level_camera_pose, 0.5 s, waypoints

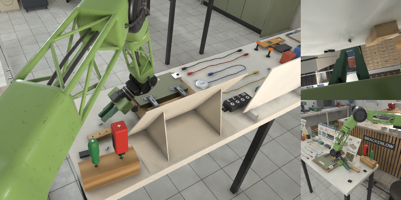R -178 748 725, -71 55 -44, 53 0 -85, 18. Base. Camera 776, 2 66 75, 100 -3 0
R455687431429555456553500415018 B500500500

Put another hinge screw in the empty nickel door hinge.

R454692430430555454555500416018
